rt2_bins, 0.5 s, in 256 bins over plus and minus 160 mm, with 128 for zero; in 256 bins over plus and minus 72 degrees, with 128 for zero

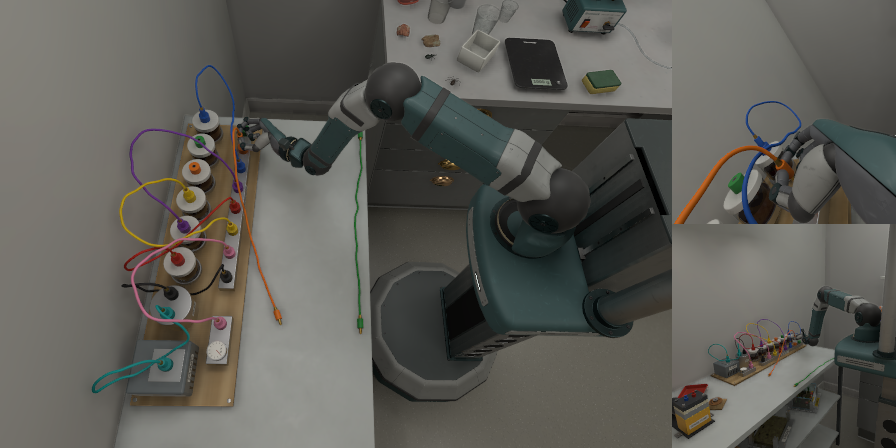R 697 -325 96, 97 13 -22, 14 -99 0, 2, tips 17 35 105, 20 58 108, 7 45 62. Base. Camera 477 358 994, -5 -44 -90, -100 -1 6

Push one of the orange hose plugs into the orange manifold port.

0 128 127 126 128 128 128 255 128 121 133 127 134 133 128 128 128 128 128 128
